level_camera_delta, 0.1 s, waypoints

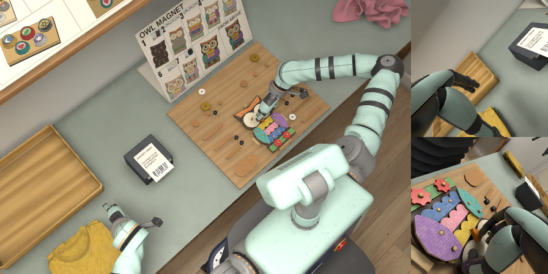R 239 1397 653, 4 100 4, -74 6 -67, 16, tips 14 20 91, 13 60 94, 6 36 62. L -210 1241 248, 1 100 0, 67 -1 -74, 81, tips 13 10 103, 18 -89 104, 3 -90 105. Base. Camera 1431, 2 93 38, 100 -2 0

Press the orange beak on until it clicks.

R496497495499503501501t499499501i500503502m500500499 L500500499500500501500 B500501499
